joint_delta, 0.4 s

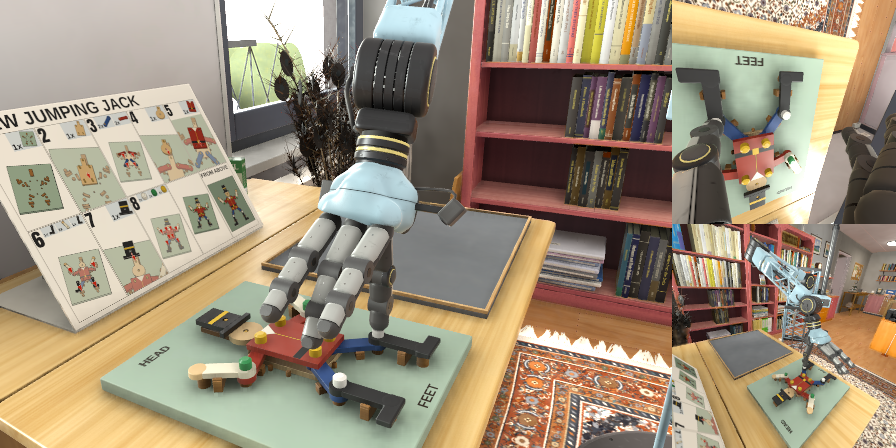R joints 45 73 64 106 -86 38 13, 774 80 109, 28 29 -92, 62 67 40, 152, tips 0 -93 175, 30 124 157, 0 90 178, -30 124 157. Torso joints 662. Base. Camera 931 579 421, -25 -90 -35, -96 28 -1

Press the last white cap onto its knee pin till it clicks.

R510517485506458449523499t500501500i500499500m500500500r500500500 T497 B500500500
